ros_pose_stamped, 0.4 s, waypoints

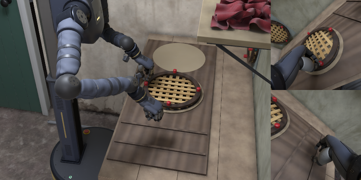R 430 -317 126, 0 0 -100, 100 -5 0, 14, tips 15 26 124, 15 67 126, 6 43 74, -10 40 66, -21 39 60. L 350 24 89, 0 0 -100, -100 5 0, 0, tips 17 -39 124, 16 -55 126, 6 -44 74, -10 -40 66, -22 -39 59. Base. Camera 541 -1525 1285, -12 76 -63, 99 15 -1
right_pose: {position: {x: 0.4303, y: -0.3174, z: 0.1256}, orientation: {x: -0.725, y: -0.689, z: -0.002, w: 0.000}}
right_gripper: {position: 0.0138}
right_thumb: {thumb_x: 0.0150, thumb_y: 0.0265, thumb_z: 0.1241}
right_index: {index_x: 0.0152, index_y: 0.0675, index_z: 0.1256}
right_middle: {middle_x: 0.0064, middle_y: 0.0431, middle_z: 0.0739}
right_ring: {ring_x: -0.0097, ring_y: 0.0401, ring_z: 0.0657}
right_little: {little_x: -0.0211, little_y: 0.0389, little_z: 0.0598}
left_pose: {position: {x: 0.3498, y: 0.0244, z: 0.0891}, orientation: {x: 0.688, y: -0.726, z: 0.001, w: 0.001}}
left_gripper: {position: 0.0000}
left_thumb: {thumb_x: 0.0167, thumb_y: -0.0388, thumb_z: 0.1243}
left_index: {index_x: 0.0161, index_y: -0.0549, index_z: 0.1256}
left_middle: {middle_x: 0.0062, middle_y: -0.0436, middle_z: 0.0742}
left_ring: {ring_x: -0.0099, ring_y: -0.0399, ring_z: 0.0663}
left_little: {little_x: -0.0216, little_y: -0.0390, little_z: 0.0592}
base: {forward: 0.0000, left: 0.0000, turn_left: 0.000}

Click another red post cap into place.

right_pose: {position: {x: 0.4303, y: -0.3174, z: 0.1255}, orientation: {x: -0.725, y: -0.689, z: -0.002, w: 0.000}}
right_gripper: {position: 0.0141}
right_thumb: {thumb_x: 0.0152, thumb_y: 0.0270, thumb_z: 0.1240}
right_index: {index_x: 0.0150, index_y: 0.0672, index_z: 0.1255}
right_middle: {middle_x: 0.0063, middle_y: 0.0433, middle_z: 0.0736}
right_ring: {ring_x: -0.0097, ring_y: 0.0402, ring_z: 0.0640}
right_little: {little_x: -0.0208, little_y: 0.0388, little_z: 0.0598}
left_pose: {position: {x: 0.3504, y: 0.0241, z: 0.0916}, orientation: {x: 0.691, y: -0.723, z: 0.000, w: 0.002}}
left_gripper: {position: 0.0005}
left_thumb: {thumb_x: 0.0147, thumb_y: -0.0378, thumb_z: 0.1243}
left_index: {index_x: 0.0160, index_y: -0.0553, index_z: 0.1253}
left_middle: {middle_x: 0.0062, middle_y: -0.0435, middle_z: 0.0747}
left_ring: {ring_x: -0.0099, ring_y: -0.0399, ring_z: 0.0665}
left_little: {little_x: -0.0213, little_y: -0.0391, little_z: 0.0590}
base: {forward: -0.0001, left: 0.0000, turn_left: 0.000}
